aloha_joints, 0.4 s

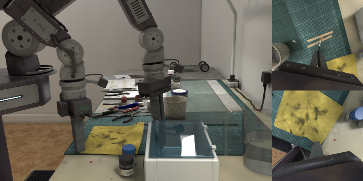R joints -67 57 81 0 42 -16, 246 222 13, -1 1 -100, 99 -12 -1, 0. L joints 52 42 112 10 22 -49, 311 464 29, 8 2 -100, 22 -98 0, 6. Torso joints 566. Camera 891 -99 345, -75 62 -25, 64 76 -4
[0.906, 0.734, 1.958, 0.180, 0.391, -0.853, 0.05, -1.166, 0.995, 1.408, -0.006, 0.737, -0.275, 0.00, 0.566]

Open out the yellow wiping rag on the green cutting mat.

[0.996, 0.715, 1.976, 0.248, 0.329, -0.709, 0.00, -1.166, 1.003, 1.407, -0.015, 0.736, -0.267, 0.00, 0.566]
